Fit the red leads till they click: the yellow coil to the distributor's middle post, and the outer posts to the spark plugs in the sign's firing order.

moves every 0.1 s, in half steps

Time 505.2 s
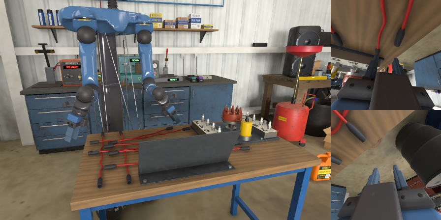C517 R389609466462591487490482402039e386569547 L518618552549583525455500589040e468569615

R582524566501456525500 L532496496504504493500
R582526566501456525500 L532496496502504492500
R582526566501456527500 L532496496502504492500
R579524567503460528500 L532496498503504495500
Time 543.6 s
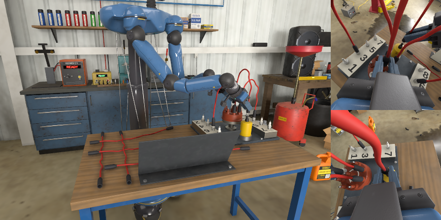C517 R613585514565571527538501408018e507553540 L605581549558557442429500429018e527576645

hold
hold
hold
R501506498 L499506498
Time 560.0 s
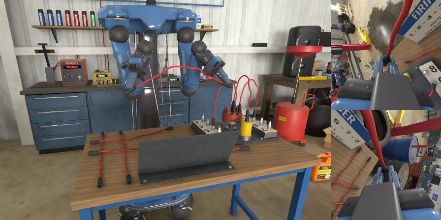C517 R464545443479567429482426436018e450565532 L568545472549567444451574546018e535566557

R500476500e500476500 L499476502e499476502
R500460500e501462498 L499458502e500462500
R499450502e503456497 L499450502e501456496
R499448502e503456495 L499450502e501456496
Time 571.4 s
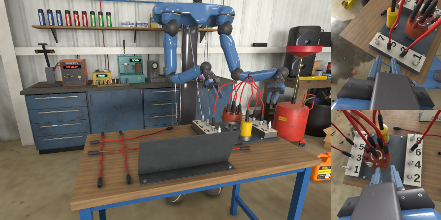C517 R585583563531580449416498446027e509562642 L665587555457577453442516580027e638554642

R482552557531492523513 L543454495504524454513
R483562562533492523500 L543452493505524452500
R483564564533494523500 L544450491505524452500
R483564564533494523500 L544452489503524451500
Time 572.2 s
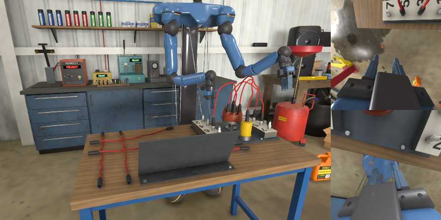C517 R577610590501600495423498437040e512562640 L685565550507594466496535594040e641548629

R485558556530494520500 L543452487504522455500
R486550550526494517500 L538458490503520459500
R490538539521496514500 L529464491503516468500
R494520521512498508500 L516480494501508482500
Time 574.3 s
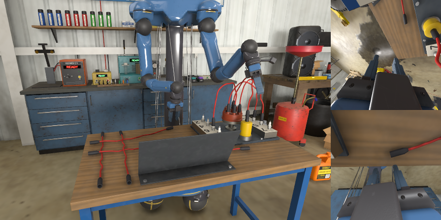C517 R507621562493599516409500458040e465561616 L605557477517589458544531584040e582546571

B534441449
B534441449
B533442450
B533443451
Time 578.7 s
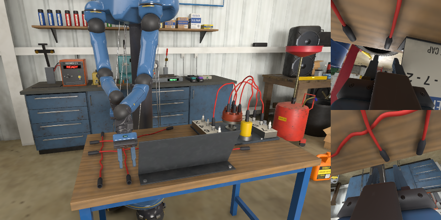C517 R430617534493587550401500487040e401547575 L462616419517577438596500527040e468551531

R500512500500496500495 L500516500500500500491
R500526500500494500500 L499530502500502500500
R498536499500492500500 L501538502500504500500
R498540499500492500500 L501540502
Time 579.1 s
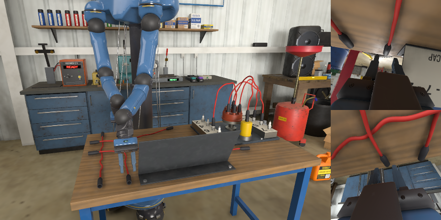C517 R430623534491586550402500482035e403545573 L462623419516577438597500525031e468551529

R500538500 L500538500500502500500
R501532498498498499500 L498534499
R500526500 L499526502
R500520500 L499518502
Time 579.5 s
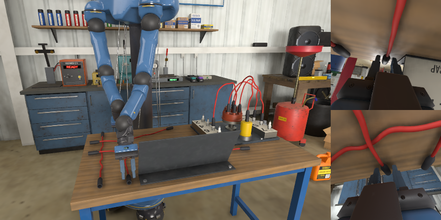C517 R430630534490587549402500481035e405542569 L462630419516577438597500525031e467548526

L499510502
hold
hold
R501500498500500500465 L500502500502500501469
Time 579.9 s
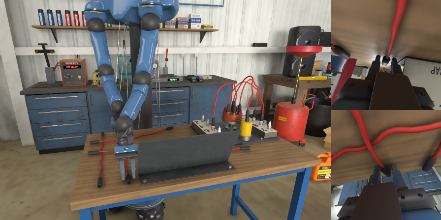C517 R430631534490587549402500481035e405541568 L462630419516576438597500524031e467548525

hold
hold
hold
hold
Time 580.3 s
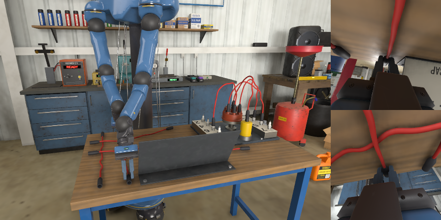C517 R430631534490587549402500481018e405541568 L462630419516577438597500524018e467548525

hold
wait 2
R501482498 L500484500
R501462496 L499464502
R500454492496502493500 L497448505501498504500
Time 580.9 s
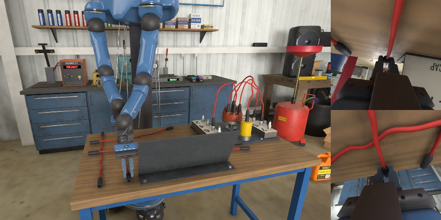C517 R430627533490587549402500481017e404543570 L462627419515577438597500525018e468550528

R497452489489504487500 L495442511504494509500
R490458483481506478500 L493446517508490517500
R486466475475506470500 L492454523510484525500
R477470471467502468500 L493458533513478530500
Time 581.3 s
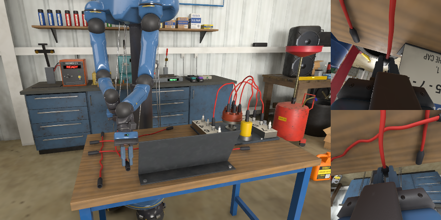C517 R429618529506593537402513483017e396552581 L461616423510581443594511532018e470553533

R467472470462498473500 L498460545516474533500
R455472473461494483500 L507462558515470535500
R447472473461488491500 L515466568516466533500
R440474476462482502500 L519468576516464531500
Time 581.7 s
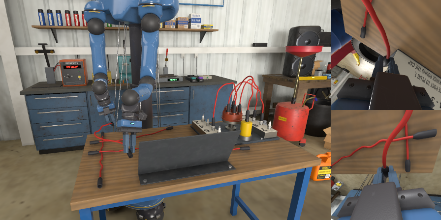C517 R419612523520598510406522473017e387558594 L462607435500588453579529554018e473556542

R433476480462476510500 L522468579514462531500
R428472485464472517500 L523468583515460529500
R428466491466472520500 L521468584515458529500
R428460497465472522500 L518470586515458529500
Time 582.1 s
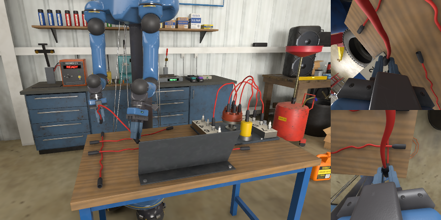C517 R404605519510598486412502452017e383560605 L466600453491592462551537578018e476560554

R429456503466472520500 L513472589515460529500
R433456509464476517500 L511474590515462529500
R439460510465480513500 L508478585515464529500
R450468509469484508500 L505482572514470526500
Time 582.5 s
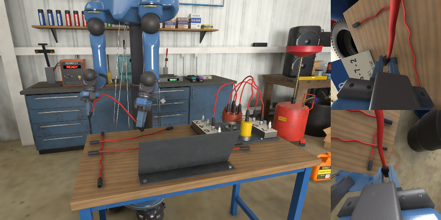C517 R389596521503592461424477439017e380562621 L468594472481593468518536592018e477562568

R461476506474490503500 L506486555511476522500
R479488502485496502500 L504494530507486512500
R492496500
hold
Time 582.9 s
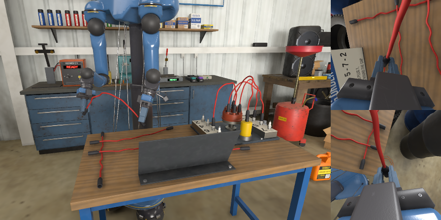C517 R384592522503586450428468439017e380561628 L469592480475592470504532595018e477562574

hold
hold
hold
L499498502
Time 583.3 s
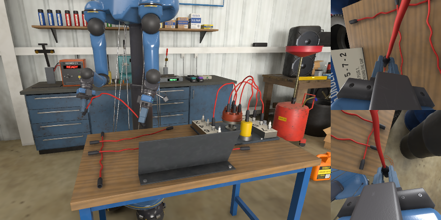C517 R384593521503587450428468439017e380561628 L469592480475592470504532595018e477562574

L499498502
hold
hold
hold
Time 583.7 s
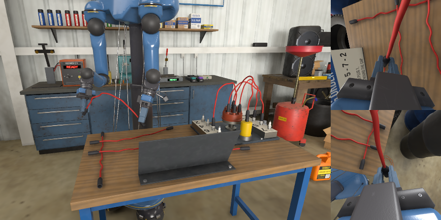C517 R384593521503587450428468439017e380561628 L469592480475592470504532595018e477562574

B499501505
R501498502 B498501513
R501498502 B496501523
B495500531
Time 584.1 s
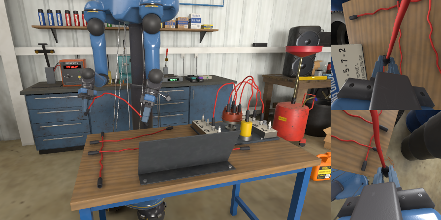C517 R388593520505587450430468436017e380561627 L474592482476592469500532595018e479562576

B494501540
B493501548
B491501555
B490501561
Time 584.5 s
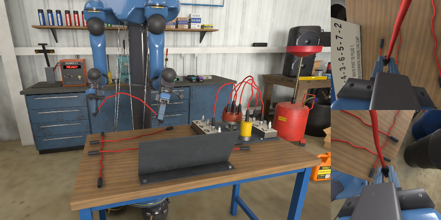C517 R403593517512587452440468427017e381561621 L495592491481592466487532594018e486562585

B490501567
B489501572
B488501576
B488501578
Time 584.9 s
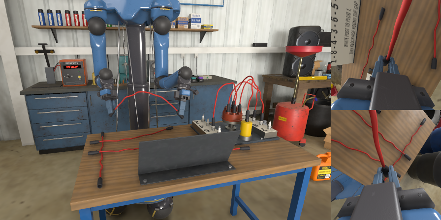C517 R428593516522587455457468416017e383561613 L522592511488592463467532589018e493562600

B488501579
B487501581
B487501580
B488501578
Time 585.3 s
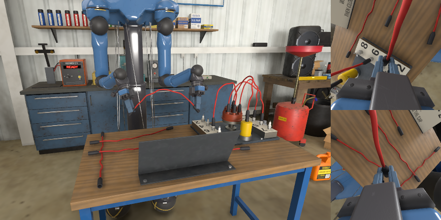C517 R454593521532587462479468408018e387561605 L547592539498592461446532578018e497562619

B489501576
B489501573
B490501568
B490501561
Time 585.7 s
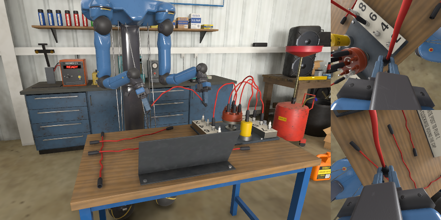C517 R477592532540587470500468405018e393561598 L564592570506592461430532564018e497562636

B491501555
B492501548
B494500541
B496500532
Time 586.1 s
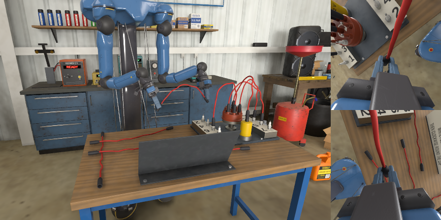C517 R490592542544587477514468406018e397561594 L570592593512592463421532553018e495562648

R499500498501500498500 L499500498 B497500523
B498501514
hold
hold
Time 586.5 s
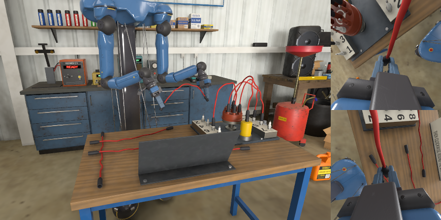C517 R494592545546586479518468407018e399561593 L572592600514592464419532549018e494562652

hold
hold
R529498500503508490500 L520486480494494507500
R562494500505516481500 L544472460486488513500
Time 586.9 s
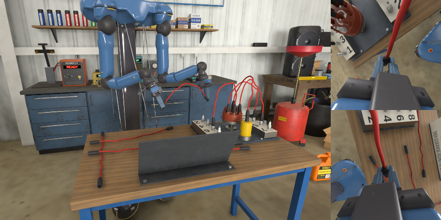C517 R497592545548585478515468406018e400561593 L573591598513592462417531547018e496562651

R589494501507522475500 L565462445480484520500
R606496500510526472500 L575460435475482522500
R614494500511528468500 L581454429475480524500
R616492500509530465500 L582450427475480524500
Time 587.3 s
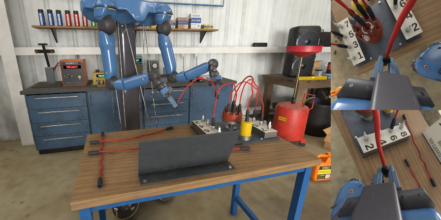C517 R518591545560576473491474404017e410562588 L589582584504586448408523531018e516559643

R614490500510530463500 L580448428473480524500
R613492497510530463500 L580450428473478524500
R609500494509530465500 L576462425473478522500
R606510489511528466500 L570478424474478520500
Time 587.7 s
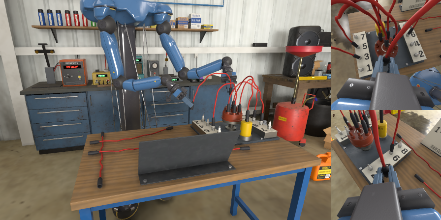C517 R543590544571561463463487408017e424560585 L606572568499574433401510512018e535551635

R593520484510522472500 L554504430479482517500
R574528481506516479500 L534526437484486514500
R550528483504510486500 L515540444490490508500
R533526484502504492500 L502546453
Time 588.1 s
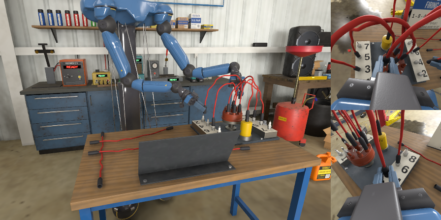C517 R561596541575551457450499413017e439556582 L616577554499565424400500501018e543545630

R521522485 L497542464498498499500
R515516490 L497534472
R509508496 L498520485
hold
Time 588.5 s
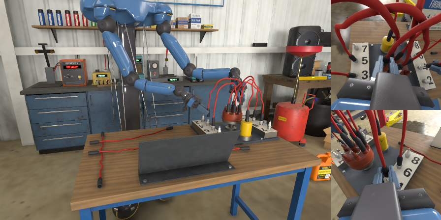C517 R564600538575550457450500413017e444553581 L615584547500564423400500500018e544544627

hold
R498498499
hold
hold
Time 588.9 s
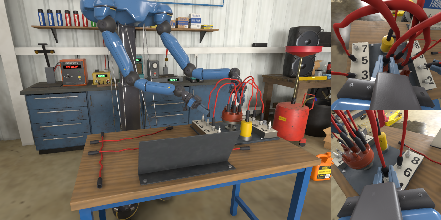C517 R564600538575550457450500413017e444553581 L615584548500564423400500500018e543544628

R501498498 L501500498
R501500496 L501498498
L501498498
hold
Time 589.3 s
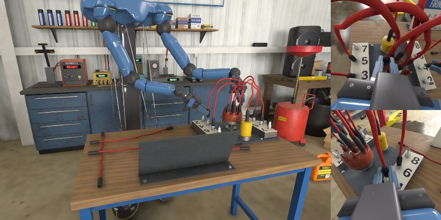C517 R564600538575550457450500413017e444553581 L615584547500564423400500500018e544544627

hold
hold
R499500502501500502500 L498504501
R499506502503500505500 L499512504498500499500
R501514502 L499518502
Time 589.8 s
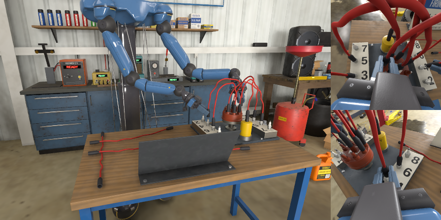C517 R564600538574551457450500413017e445553581 L615585547500564423400500500018e543544628

R499522502 L499522502
R499526502 L500524500
R498526499502500501500 L500526500
R498526499501500502500 L500526500504500501500
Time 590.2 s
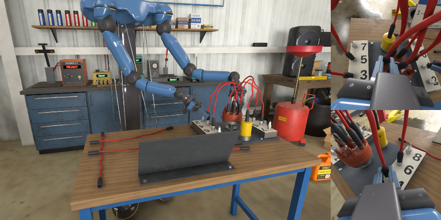C517 R565606538574552458450500413017e446552580 L615590547500563422400500500018e544544627

R499528498503500505500 L502528501
R499542498504502507500 L502540499508500500500
R499552496506500510500 L505548497510500501500
R499558496507500512500 L505554497
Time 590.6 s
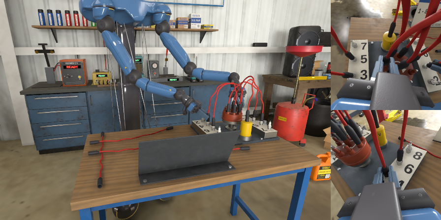C517 R565608538574552458450501413017e450550579 L615591547501564423400501500018e546542626

R500558494 L505558497512500503500
hold
R498556493
L505550497
hold
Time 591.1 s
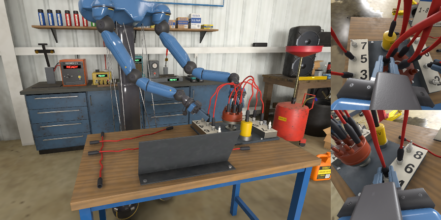C517 R565608538574552458450501413017e451550579 L615592547501564423400502500018e547541626

R497552495 L505548497
R499532498504502509500 L502532499507500504500
R498510499501502504500 L500514500503500505500
R498498501500500500500 L500502500501500502500
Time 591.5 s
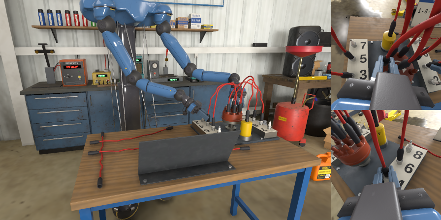C517 R565608538574552457450500414017e448552580 L615593547499563423400499501018e545543627

R498488501 L498492499500498500500
R498486501 L498490499
hold
hold
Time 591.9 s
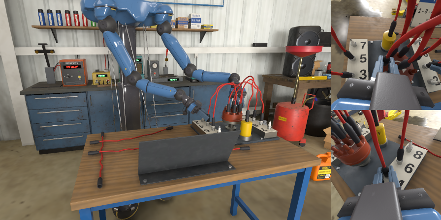C517 R565608538573553458450500413017e447552580 L615593547500564423400499500018e544544628

hold
R499490502499500498510 L498492501498500499510
R499494502 L498496501
hold
